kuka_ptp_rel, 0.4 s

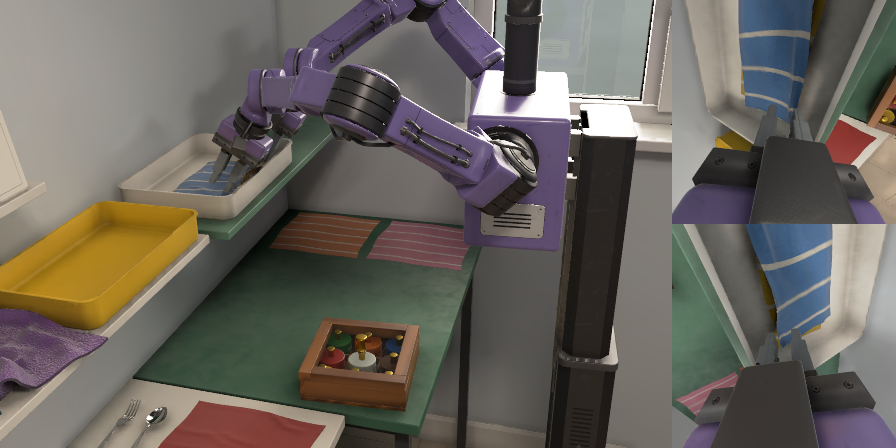R joints 140 11 49 95 -52 -65 1, 574 -36 1177, 50 -3 -87, 86 -5 50, 22. L joints 134 37 54 103 -64 -69 -13, 588 148 1179, 51 -4 -86, -86 6 -51, 22. Torso joints 837. Base. Camera 25 1445 1709, 23 -88 -41, -97 -24 -3

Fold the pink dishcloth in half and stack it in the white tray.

R: PTP_REL {A1 4.45, A2 1.58, A3 2.03, A4 1.87, A5 4.53, A6 -3.98, A7 0.18}
L: PTP_REL {A1 4.01, A2 2.07, A3 2.06, A4 2.16, A5 4.66, A6 -5.13, A7 0.91}
SET_torso({t1 1.0})
